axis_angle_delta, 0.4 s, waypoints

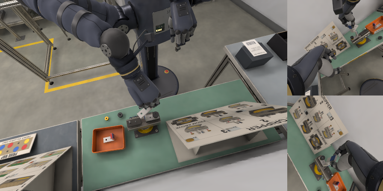R 504 -270 243, 1 -4 -100, 96 29 0, 9, tips 15 30 124, 15 63 125, 7 45 63, -10 42 56, -22 42 51. L 353 -85 294, 0 0 -100, -98 20 0, 19, tips 15 -23 124, 15 -71 125, 7 -43 74, -10 -41 66, -22 -39 59. Camera 677 -334 668, -43 12 -90, 42 90 -8

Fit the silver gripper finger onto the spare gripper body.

right position: 0.4 -4.8 -1.9; rotation: -0.06 0.01 -1.00 18.1; gripper: 0.0; thumb: 0.2 1.9 -0.6; index: 0.3 -1.8 -0.7; middle: 0.0 0.0 0.0; ring: 0.0 0.0 0.1; little: 0.0 0.0 0.0
left position: 0.0 0.0 0.0; gripper: 1.9; thumb: 0.0 0.0 0.0; index: 0.0 0.0 0.0; middle: 0.0 0.0 0.0; ring: 0.0 0.0 0.0; little: 0.0 0.0 0.0
